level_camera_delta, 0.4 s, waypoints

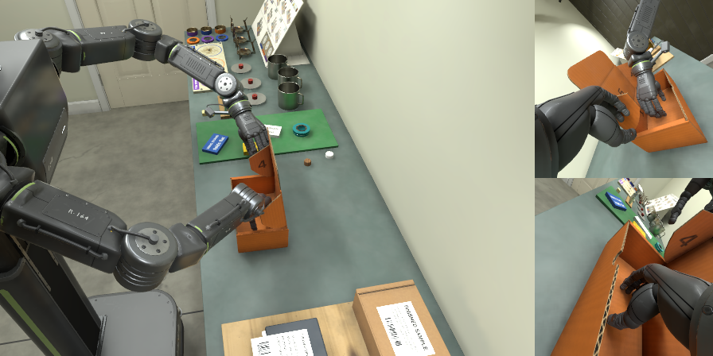R -44 874 751, 10 99 0, 12 -1 99, 45, tips 13 10 105, 18 68 106, 4 68 105, -11 69 102, -23 71 92. L -49 751 879, 20 94 -29, -45 34 82, 22, tips 13 -22 104, 18 -58 106, 3 -55 105, -10 -57 102, -23 -58 92. Base. Camera 889, -1 69 72, 100 2 0

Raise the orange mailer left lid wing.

R501515500498500500499t502507499i500511499m500500500r500500500l500500500 L502502499500501500501t499500500i500501500m500498500r500500500l500500500 B500500500
